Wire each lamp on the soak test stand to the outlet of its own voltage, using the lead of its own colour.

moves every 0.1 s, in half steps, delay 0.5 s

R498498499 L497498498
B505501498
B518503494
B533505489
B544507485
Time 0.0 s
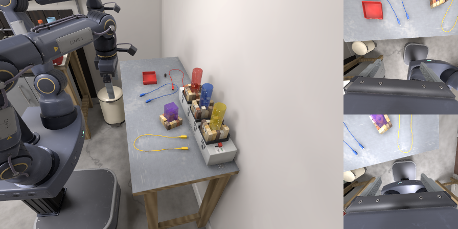C544 R448613401500600500510500400110e406555335 L421604473499600500510500400110e345556460

R508504498 L510502499 B548508484
B546508485
B533506489
B518503494
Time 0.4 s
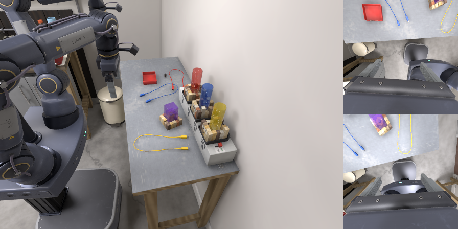C544 R451613401500600500508500400110e409555335 L425603473500600500508500400110e348556461

hold
hold
hold
hold
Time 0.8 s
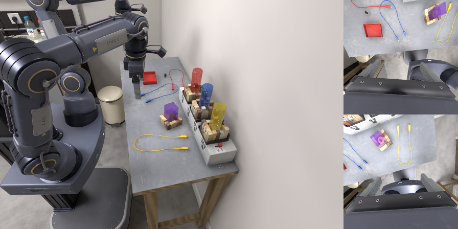C544 R474614402499600500504500400110e426555338 L452604475499600500504500400110e371556466

hold
hold
hold
R495500475 L512504482501500498460
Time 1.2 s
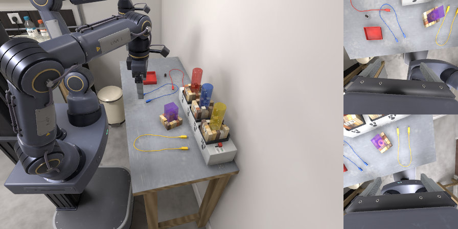C544 R474613401500600500503500400110e429555338 L453604475500600500503500400110e376556467

R492502450501500498500 L529514464501500496460
R489502421501500496500 L546524444500500493460
R486502400501500496500 L559530431500500493500
R486502393501500496500 L564536427501500491500
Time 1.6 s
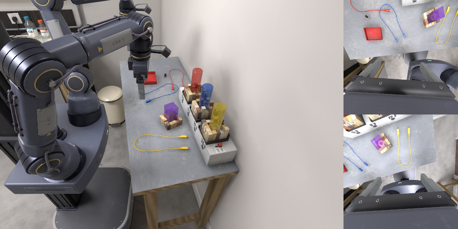C544 R476613402500600500503500400110e430555338 L454604475499600500503500400110e377556467

R486504393501500496500 L563542429499500490500
R485504392 L562548431499500490500
R485502395498500496500 L559550431499500490460
R486504393499500494500 L561554432499500490460
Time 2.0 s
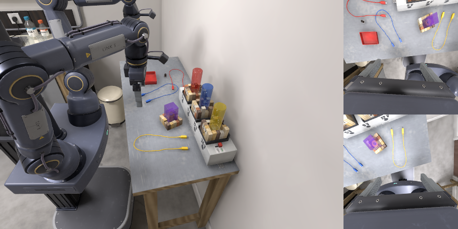C544 R474614389502600500503500400110e424554331 L462608466503600501503501400110e380555468

R486504393499500494500 L560554434499500490461
R486504393 L559558436499500490500
R486502393499500497500 L558558437500500488500
R487502396501500496500 L557558439500500488500
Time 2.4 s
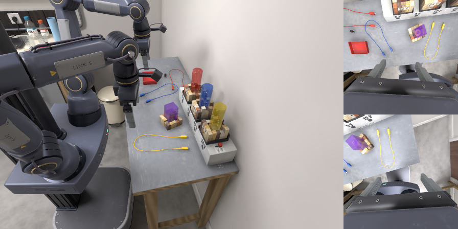C544 R471615365505600501503501400110e410553317 L476618451509600501503501400074e393554469

R485504395499500494500 L557560439499500490500
R486504393499500494500 L557564439499500490500
R486504393 L556566441499500490500
R487502403499500497500 L553566444500500488500
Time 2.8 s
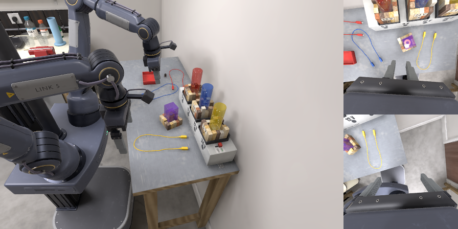C544 R469616342508600500504500400110e395555309 L489631436515599501504500400028e409555468

R488502416499502494500 L554568447500500488500
R489502433 L554572447499500490500
R492500454498500499500 L549574451501500491500
R496500476 L542572458501500491500
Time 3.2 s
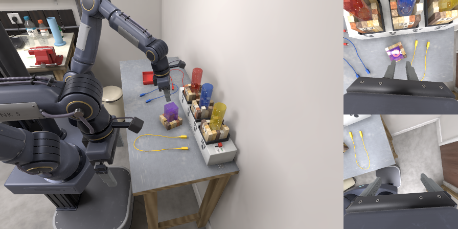C544 R466617319512599501504501400110e383557307 L502645422522597501503500400028e426558463

L535564465499500490500
L522552481500500493500
L512540493501500496500
L504520498
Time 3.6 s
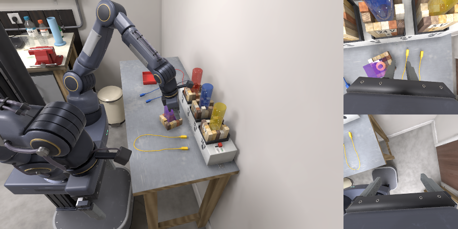C544 R464618301514599501503501400110e378558308 L514660410529596501504500400028e442564454

hold
L498498503
hold
hold
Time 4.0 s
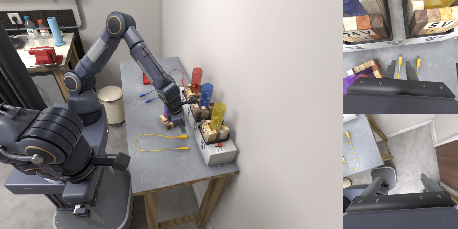C544 R464618299514599501503500400110e378558308 L520674403533594501504500400028e452571444

hold
R496496502
hold
hold
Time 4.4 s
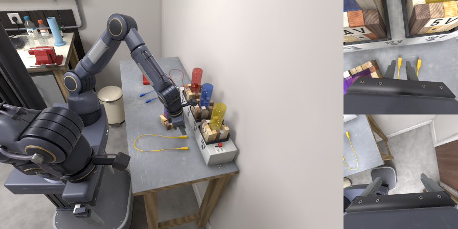C544 R464618299514599501503500400110e378558308 L520676403534594501503500400028e453572442

hold
L499514502
L499532504500502500500
L499538504500504500500
L501538503
L499530502
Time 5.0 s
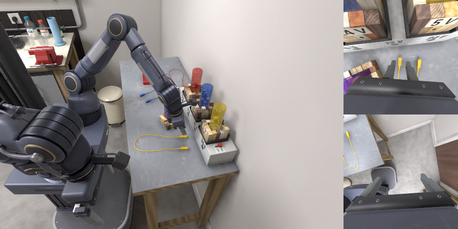C544 R464618299514599501503500400110e378558308 L520676403534594501503500400028e453572442

L497520501
L497512501
L497506501
L499502502
